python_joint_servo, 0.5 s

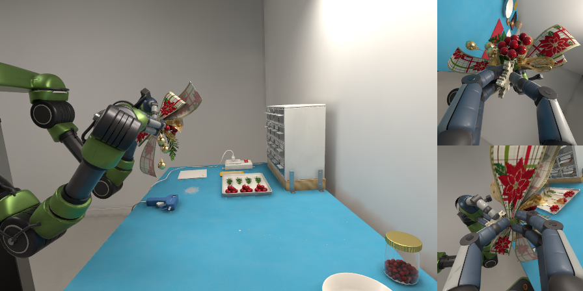R joints 10 39 100 -62 97 -92, 601 -78 325, 28 94 -20, 76 -34 -56, 5, tips 0 -10 143, 12 17 147, -12 9 145. L joints -5 26 127 63 -56 169, 581 -19 325, 39 -86 -34, 35 -20 92, 0, tips 0 5 142, 12 -12 147, -12 -12 148. Torso joints 425. Camera 808 -790 364, -3 99 -17, 100 2 -6
right.servo_j([0.177, 0.673, 1.753, -1.083, 1.700, -1.603])
right.gripper.move(0.005)
right.move_thumb(0.000, -0.010, 0.143)
right.move_index(0.012, 0.017, 0.147)
right.move_middle(-0.012, 0.009, 0.145)
left.servo_j([-0.089, 0.458, 2.221, 1.091, -0.976, 2.941])
left.gripper.move(0.000)
left.move_thumb(0.000, 0.005, 0.142)
left.move_index(0.012, -0.012, 0.147)
left.move_middle(-0.012, -0.012, 0.148)
torso.move(0.425)

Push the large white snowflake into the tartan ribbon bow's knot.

right.servo_j([0.179, 0.642, 1.863, -1.191, 1.712, -1.716])
right.gripper.move(0.000)
right.move_thumb(0.000, 0.002, 0.137)
right.move_index(0.012, 0.001, 0.141)
right.move_middle(-0.012, 0.000, 0.141)
left.servo_j([-0.055, 0.407, 2.128, 1.467, -0.897, 2.548])
left.move_thumb(0.000, -0.021, 0.126)
left.move_index(0.012, 0.016, 0.132)
left.move_middle(-0.012, 0.016, 0.132)
